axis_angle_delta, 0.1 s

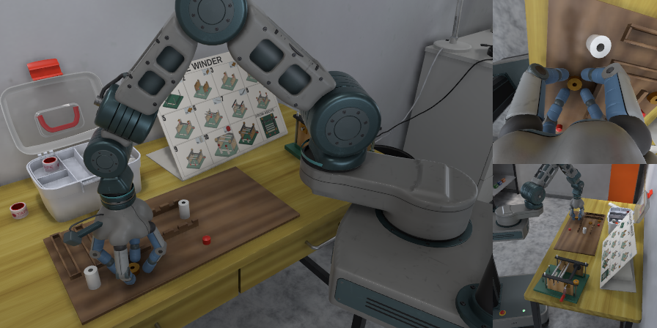R 529 246 26, 0 0 -100, 57 -82 0, 38, tips 0 -28 158, 29 0 157, 0 29 158, -28 0 158. Base. Camera 32 637 624, 44 -73 -52, -86 -52 0

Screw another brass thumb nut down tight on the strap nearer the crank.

position: 0.0 0.0 -0.1; rotation: 0.62 -0.69 0.37 0.1; gripper: 3.5; thumb: 0.0 0.3 0.0; index: -0.2 0.0 0.0; middle: 0.0 -0.3 0.0; ring: 0.3 0.0 0.0
base: 0.0 0.0 0.0
